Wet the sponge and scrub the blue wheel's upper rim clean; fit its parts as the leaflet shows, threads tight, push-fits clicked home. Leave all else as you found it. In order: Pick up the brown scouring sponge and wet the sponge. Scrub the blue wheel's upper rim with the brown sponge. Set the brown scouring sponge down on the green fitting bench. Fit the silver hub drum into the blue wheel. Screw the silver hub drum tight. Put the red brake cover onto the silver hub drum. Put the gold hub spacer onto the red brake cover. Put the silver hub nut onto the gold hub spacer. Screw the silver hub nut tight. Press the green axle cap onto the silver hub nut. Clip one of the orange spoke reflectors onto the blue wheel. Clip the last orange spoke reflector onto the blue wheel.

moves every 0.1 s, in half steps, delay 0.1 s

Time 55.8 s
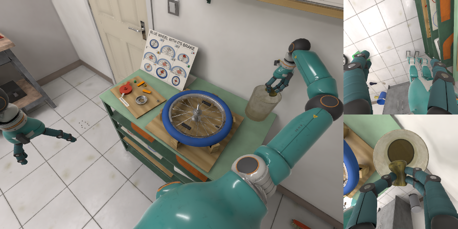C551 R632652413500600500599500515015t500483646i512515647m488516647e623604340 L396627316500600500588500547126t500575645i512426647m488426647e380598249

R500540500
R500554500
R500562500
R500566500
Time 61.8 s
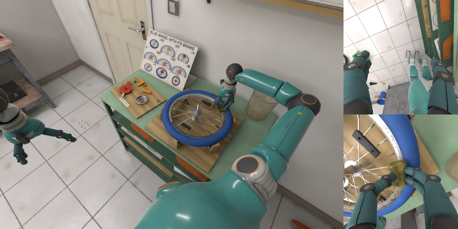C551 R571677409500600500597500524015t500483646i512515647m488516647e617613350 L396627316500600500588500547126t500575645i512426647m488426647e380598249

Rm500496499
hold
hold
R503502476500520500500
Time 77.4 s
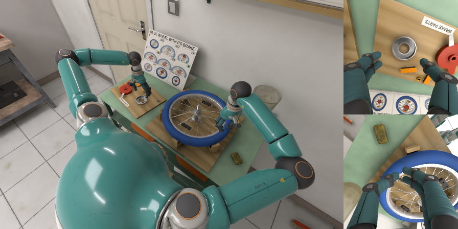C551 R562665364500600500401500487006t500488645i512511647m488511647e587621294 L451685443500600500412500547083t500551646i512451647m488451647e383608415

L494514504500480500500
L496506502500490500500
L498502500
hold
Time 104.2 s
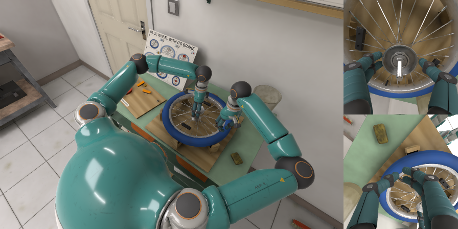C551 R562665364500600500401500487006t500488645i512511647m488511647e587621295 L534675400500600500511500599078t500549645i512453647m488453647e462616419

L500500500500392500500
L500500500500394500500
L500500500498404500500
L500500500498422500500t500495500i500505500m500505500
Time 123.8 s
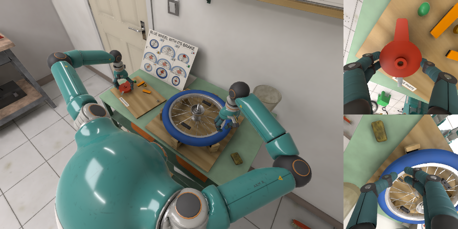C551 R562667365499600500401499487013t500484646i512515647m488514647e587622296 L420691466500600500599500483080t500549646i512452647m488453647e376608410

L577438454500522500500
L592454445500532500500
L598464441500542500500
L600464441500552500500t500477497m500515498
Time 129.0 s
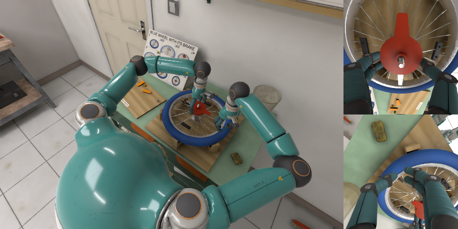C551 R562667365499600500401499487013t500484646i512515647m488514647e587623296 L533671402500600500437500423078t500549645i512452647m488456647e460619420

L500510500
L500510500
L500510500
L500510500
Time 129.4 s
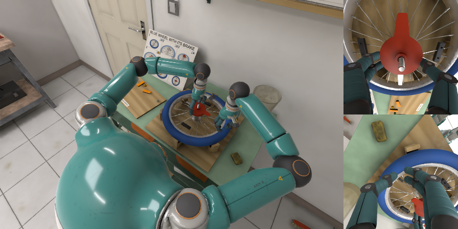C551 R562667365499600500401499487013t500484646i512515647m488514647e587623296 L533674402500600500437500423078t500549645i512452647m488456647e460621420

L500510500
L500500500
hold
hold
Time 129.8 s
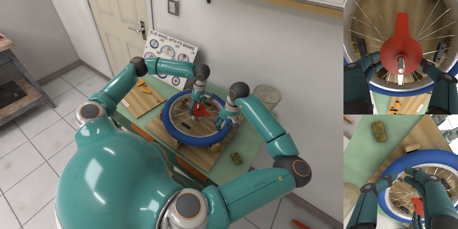C551 R562667365499600499401499487013t500484646i512515647m488514647e587623296 L533674402500600500437500423078t500549645i512451647m488456647e460621420

hold
hold
hold
Lt500481499i500516499m500512499
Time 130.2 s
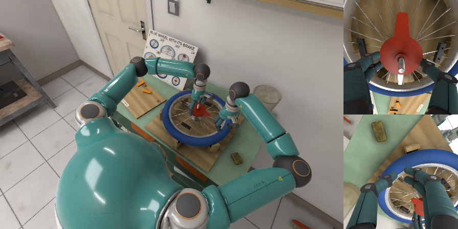C551 R562667365499600500401499487013t500484646i512515647m488514647e587623296 L533674402500600500437500423078t500549645i512451647m488456647e460621420

L498500500t500493500i500506500m500505500
Lt500501500i500499500m500499500
Lt500502500i500498500m500498500
Lt500503500i500497500m500497500
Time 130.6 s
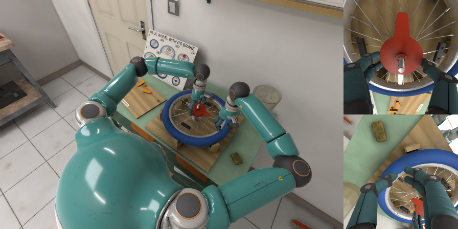C551 R562667365499600500401499487013t500484646i512515647m488514647e587623296 L532674402500600500437500423082t500551645i512450646m488454647e460621420

Lt500503500i500496500m500496500
Lt500507500i500493500m500490500
Lt500505500i500496500m500492500
hold
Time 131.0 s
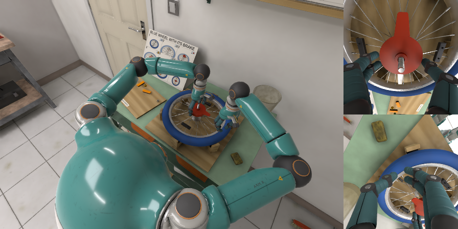C551 R562667365499600500401499487013t500484646i512515647m488514647e587623296 L532674402500600500437500423095t500557645i512444647m488446647e460621420

hold
hold
hold
hold
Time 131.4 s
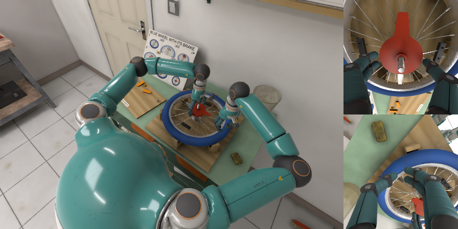C551 R562667365499600500401499487013t500484646i512515647m488514647e587623296 L532674402500600500437500423096t500557645i512444647m488445647e460621420

hold
Lm500499500
Lt500505501i500495501m500495501
Lt500510502i500489501m500488501
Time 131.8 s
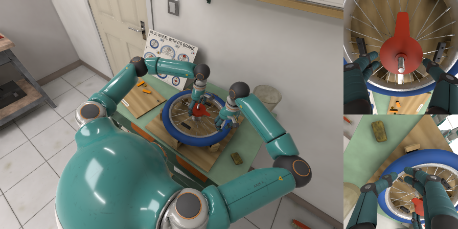C551 R562667365499600500401499487013t500484646i512515647m488514647e587623296 L532674402500600500437500423099t500559646i512442647m488443647e460621420

Lt500513500i500487500m500486500
Lt500512499i500488499m500488499
Lm500493499
hold
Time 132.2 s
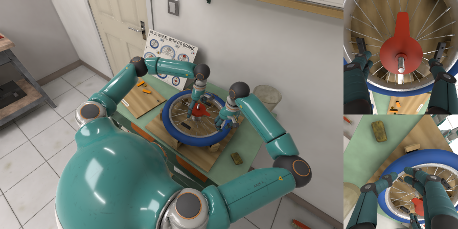C551 R562667365499600500401499487013t500484646i512515647m488514647e587623296 L532674402500600500437500423126t500574646i512427646m488427647e460621420

hold
hold
L500478500500496500500
L500450500500490500500t500495500i500505500m500505500
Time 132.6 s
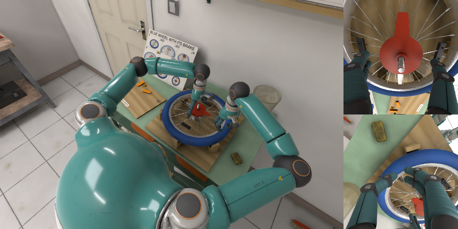C551 R562667365499600499401499487013t500484646i512515647m488514647e587623296 L532672402500600500438500422126t500575645i512426646m488426646e460620420

L498418502500478500500t500488500i500513500m500512500
L490402508500462500500t500488500i500512500m500512500
L465414531498444500500t500490500i500511500m500511500
L438446558498430500500t500493500i500511500m500511500
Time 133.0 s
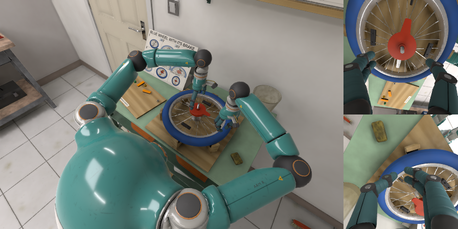C551 R562667365499600500401499487013t500484646i512515647m488514647e587622296 L529654405500600500462500407105t500562646i512440647m488440647e457610420

L422490576498422500500t500495500i500512500m500511500
L416524579500418502500t500495500i500511500m500511500
L413538581500416502500t500494499i500512496m500511497
L416540579498416500500t500492499i500512491m500512492
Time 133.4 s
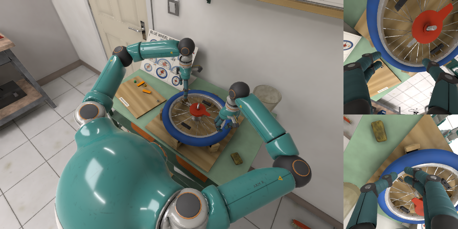C551 R562667365499600500401499487013t500484646i512515647m488514647e587623296 L511656422500600500523500403083t500554646i512454646m488454646e437611427

L418542580498416500500t500492500i500513485m500513487e408504509
L418542580500418502500t500491497i500511488m500512487e416504503
L416540579500418502500t500491494i500511493m500511492e422508500
L416542579498416500500t500491490i500510497m500510496
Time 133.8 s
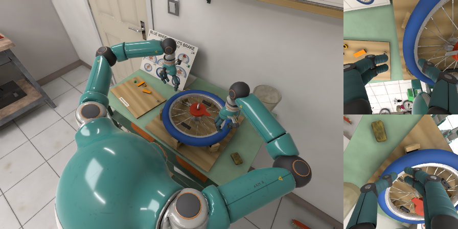C551 R562667365499600499401499487013t500484646i512515647m488514647e587623296 L492665439500600500577500436055t500543643i512471631m488470632e418613428

L417540582500416500500t500487487i500506499m500506499
L417544582500418500500t500489490i500505500m500506500
L418544580500418500500t500492494m500504500
L418546578500416500500t500494498
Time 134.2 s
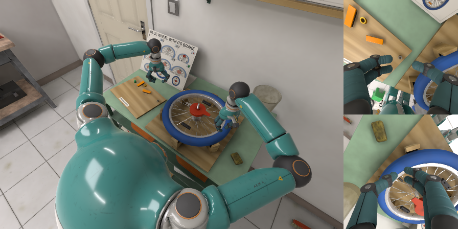C551 R562667365499600500401499487013t500484646i512515647m488514647e587623296 L473675457501600500600499495034t500529630i512478631m488478631e405615426

L420548578498418500500t500495500
L420550578498420500500t500496501
L426556572500432500500t500495499i500502499m500502499
L434560562502446500500t500497500i500501500m500500499e492514500
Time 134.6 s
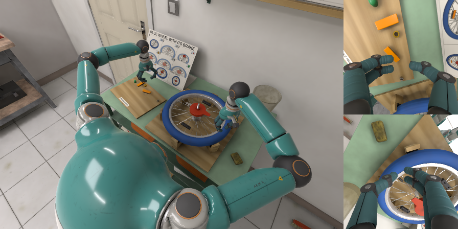C551 R562667365499600500401499487013t500484646i512515647m488514647e587623296 L457684472501600499588500547028t500524630i512479631m488479631e400618425

L461558539500464502500t500499499i500502499m500501499
L486548516500478500500t500500501i500499500m500499500
L498530502i500499500
L500508500502498500500m500499501
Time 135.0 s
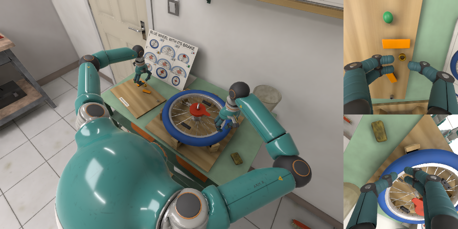C551 R562667365499600500401499487013t500484646i512515647m488514647e587623296 L449696479501600499574500568026t500522630i512479630m488479630e399622425

hold
hold
hold
hold
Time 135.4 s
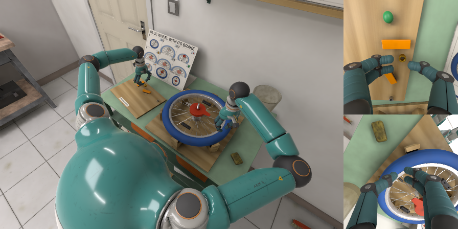C551 R562667365499600500401499487013t500484646i512515647m488514647e587623296 L449696479501600500574499568026t500522630i512479630m488479631e399622425

hold
L504514502500490500500
L508530504500482500500
L506538502
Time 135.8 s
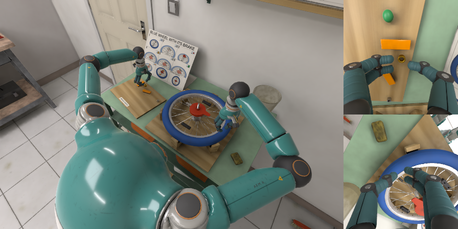C551 R562667365499600500401499487013t500484646i512515647m488514647e587623296 L450699479501600500569499572026t500522630i512479630m488479631e401623426

L502534502500496500500
L500522500
hold
hold
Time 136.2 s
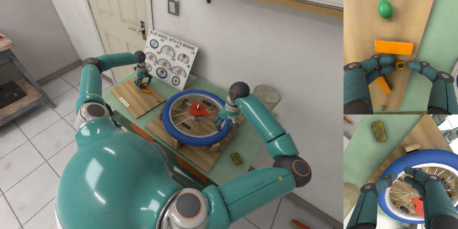C551 R562667365499600500401499487013t500484646i512515647m488514647e587623296 L450704480500600500568500574026t500522630i512479630m488479631e402625426

hold
hold
L500504500
L500508500
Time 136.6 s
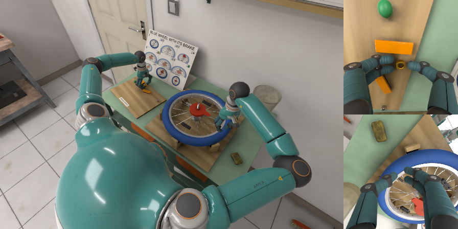C551 R562667365499600500401499487013t500484646i512515647m488514647e587623296 L451704480501600500568499574026t500522630i512479630m488479630e402625426

L500500500
hold
Lt500500499
hold
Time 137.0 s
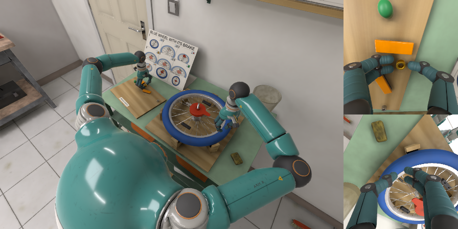C551 R562667365499600499401499487013t500484646i512515647m488514647e587623296 L451704479500600500568500574026t500522630i512479630m488479631e402625426

hold
hold
Lt500499500i500501500m500502500
Lt500495500i500504500m500505500
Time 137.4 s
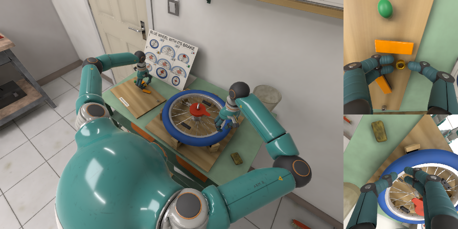C551 R562667365499600500401499487013t500484646i512515647m488514647e587623296 L451704479501600500568499574026t500522629i512479630m488479631e402625426

L502500502
Li500505500m500505500
Lt500497500i500504500m500505500
Li500504500m500505500
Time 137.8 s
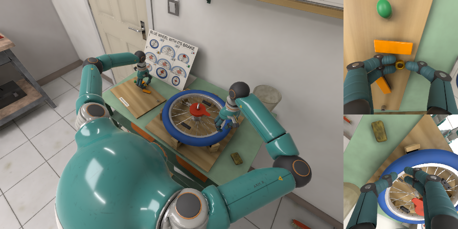C551 R562667365499600500401499487013t500484646i512515647m488514647e587623296 L451704480501600500568499574015t500517629i512484630m488485631e402626426

Lt500497500i500505500m500505500
Lt500502500m500500499
Li500505500m500500499
Li500505500
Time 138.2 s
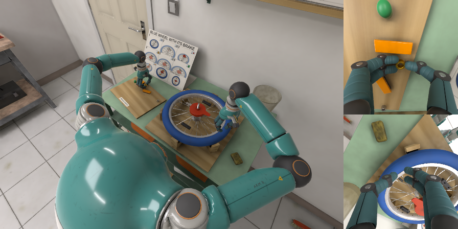C551 R562667365499600500401499487013t500484646i512515647m488514647e587623296 L451704480501600500568499574013t500518629i512489630m488486630e402626426

Li500505500
Li500505500
Lt500497500i500500499m500501500
Lt500496499
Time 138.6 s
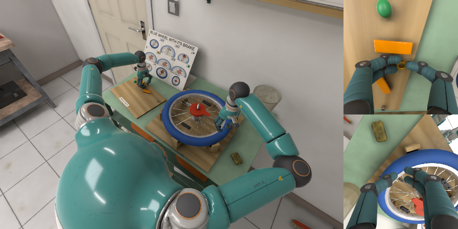C551 R562667365499600500401499487013t500484646i512515647m488514647e587623296 L451704480501600500568499574012t500519629i512493631m488487630e402626426

Lt500495499i500500499m500502500
Lt500497499
Lm500502499
Li500502499
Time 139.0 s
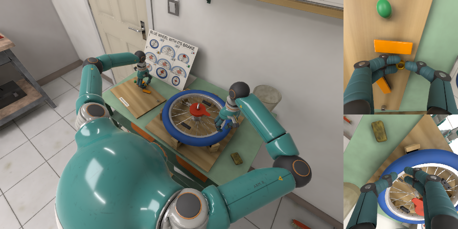C551 R562667365499600500401499487013t500484646i512515647m488514647e587623296 L451704480501600500568499574010t500516629i512491630m488487631e402626426

hold
hold
L500478500
L502454496m500503499
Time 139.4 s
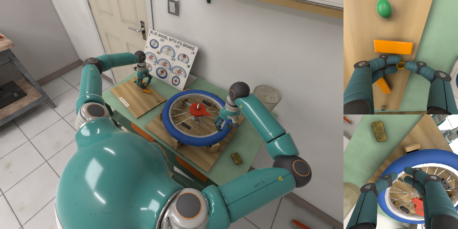C551 R562667365499600499401499487013t500484646i512515647m488514647e587623296 L451703480501600500568499574010t500516629i512492630m488487631e402625426

L512426484
L529412471
L554426448
L574450428498500502500
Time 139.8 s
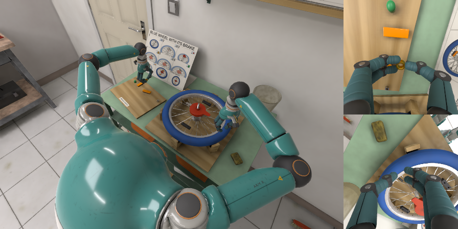C551 R562667365499600500401499487013t500484646i512515647m488514647e587623296 L458686473501600501568499574010t500516629i512492630m488487631e400618425

L585460419
L585460419
L583460418e540484507
L585460417
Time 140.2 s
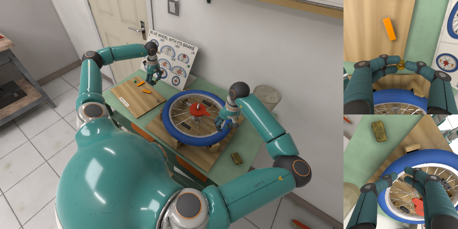C551 R562667365499600499401499487013t500484646i512515647m488514647e587623296 L477677455500600501567500574010t500516629i512492630m488487631e407616427

L585462419
L585462419
L585462419
L585460419
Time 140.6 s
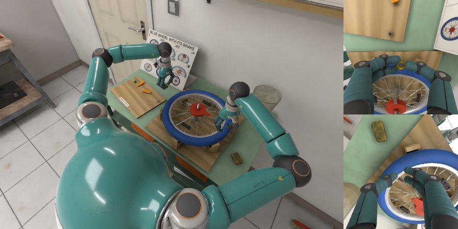C551 R562667365499600499401499487013t500484646i512515647m488514647e587623296 L496668437500600501567499574010t500516629i512492630m488487631e421614428

L583460418
L583462418e586480489
L585462419e593476481
L585462419498500500500
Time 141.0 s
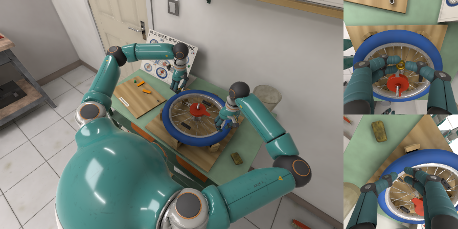C551 R562667365499600499401499487013t500484646i512515647m488514647e587622296 L514659419500600501567499574010t500516629i512492630m488487631e440610426

L585470419
L580480422
L562486440
L541492459
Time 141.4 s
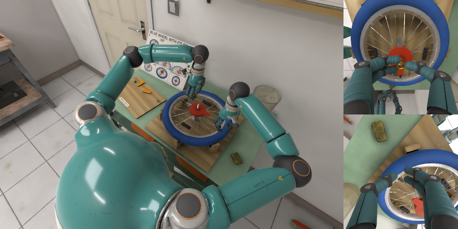C551 R562667365499600499401499487013t500484646i512515647m488514647e587622296 L532654403500600500567500574010t500516629i512492630m488487631e459607419

L521498481
hold
hold
hold
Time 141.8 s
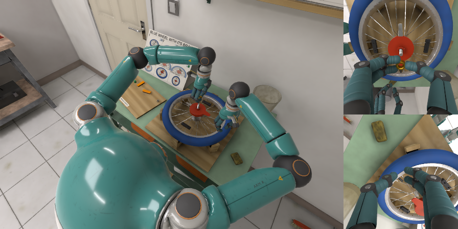C551 R562667365499600500401499487013t500484646i512515647m488514647e587622296 L534654400500600500567500574010t500516629i512492630m488487631e462607417

hold
hold
hold
L500502500
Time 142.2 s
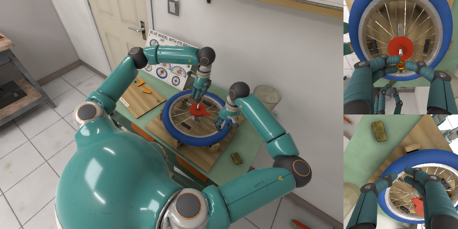C551 R562667365499600500401499487013t500484646i512515647m488514647e587622296 L534654400500600500567500574010t500516629i512492630m488487631e462607417

L500506502
L500510502
L500512500
L502512500
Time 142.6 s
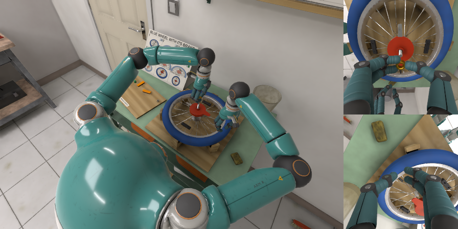C551 R562667365499600500401499487013t500484646i512515647m488514647e587622296 L534656401500600500567500574010t500516629i512492630m488487631e462608417

L502512500i500501500m500503497
L500510500
L500510500
L500512500
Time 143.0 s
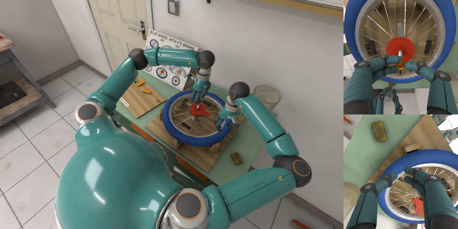C551 R562667365499600500401499487013t500484646i512515647m488514647e587622296 L534658401500600500567500574010t500516629i512491631m488487630e462609418

L500512500
L500512500
L500510500
L500510500
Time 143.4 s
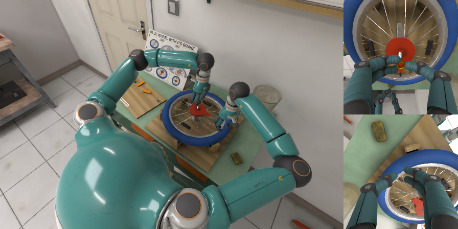C551 R562667365499600500401499487013t500484646i512515647m488514647e587622296 L534661401500600500567500574010t500516629i512491631m488487630e462610418

L500512500
L500512500
L500512500
L500512500
